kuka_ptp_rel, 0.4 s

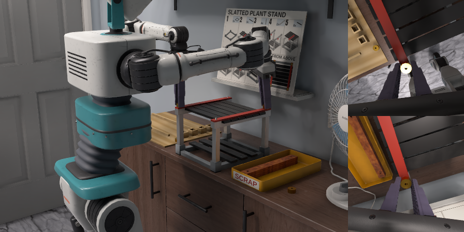R joints 96 16 -91 63 -91 87 69, 614 -105 211, 16 1 -99, 37 93 7, 25. L joints 103 34 -94 118 -79 88 -108, 363 102 208, 0 0 -100, -20 -98 0, 25. Torso joints 388. Base. Camera -528 -1361 642, 49 83 -27, 86 -51 -2

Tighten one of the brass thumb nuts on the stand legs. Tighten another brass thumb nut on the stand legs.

R: PTP_REL {A1 -0.26, A2 0.01, A3 0.33, A4 0.03, A5 -0.39, A6 0.19, A7 36.88}
R: GRIP(40.6)
L: PTP_REL {A1 -1.80, A2 -0.02, A3 1.85, A4 -0.02, A5 -0.96, A6 1.42, A7 -38.82}
L: GRIP(40.4)
